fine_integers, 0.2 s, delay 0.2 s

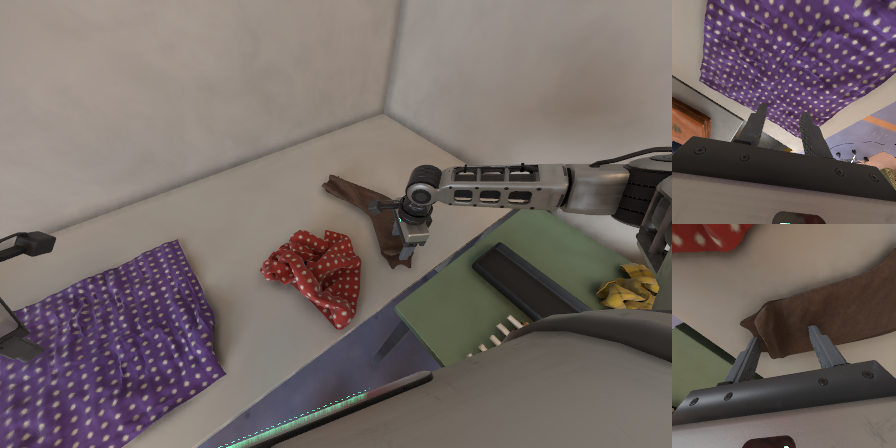R 386 -284 833, 3 -1 -100, 98 -21 3, 66. L 318 385 983, -1 30 -95, -77 -61 -19, 45. Base. Head -17 52. Camera 112 -22 1341, 59 -18 -78, -30 -96 0
38557,-28413,83265,24266,19600,278,6613,31792,38506,98288,-25886,12239,1948,4475,0,0,0,-3007,8997

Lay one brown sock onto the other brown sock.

38945,-28505,83197,24212,19562,344,6613,31789,38506,98288,-25886,12239,1947,4475,-2,4,1,-3003,8996
